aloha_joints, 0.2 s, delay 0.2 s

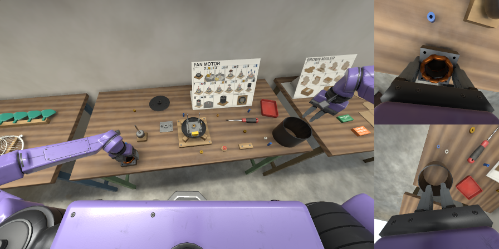R joints 146 68 16 79 86 89 -162, 480 -567 222, 0 -1 -100, 75 66 -1, 22. L joints 84 78 59 125 46 73 42, 347 312 25, 0 0 -100, 16 -99 0, 76. Torso joints 832. Base. Head 0 57. Camera 120 0 715, 54 0 -84, 0 -100 0
[1.465, 1.365, 1.034, 2.176, 0.797, 1.266, 0.735, 0.81, 2.550, 1.188, 0.273, 1.378, 1.497, 1.555, -2.830, 0.23, 0.832, 0.000, 0.000, 0.000, 0.002, 1.001]

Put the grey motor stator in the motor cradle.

[1.572, 1.311, 1.081, 2.239, 0.843, 1.417, 0.596, 0.70, 2.547, 1.188, 0.274, 1.374, 1.500, 1.554, -2.833, 0.23, 0.832, 0.000, 0.000, 0.000, 0.002, 0.999]
